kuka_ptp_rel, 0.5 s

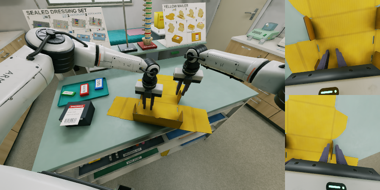R joints 91 11 -102 52 -87 75 -140, 635 -108 58, 15 0 -99, 1 -100 0, 24. L joints 98 12 -119 74 -74 67 -123, 521 66 15, 0 0 -100, 1 -100 0, 28. Torso joints 327. Base. Camera 146 17 498, 68 15 -71, 21 -98 0

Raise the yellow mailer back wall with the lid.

R: PTP_REL {A1 -0.05, A2 -0.04, A3 0.21, A4 -0.30, A5 0.20, A6 -0.02, A7 -0.77}
R: GRIP(13.7)
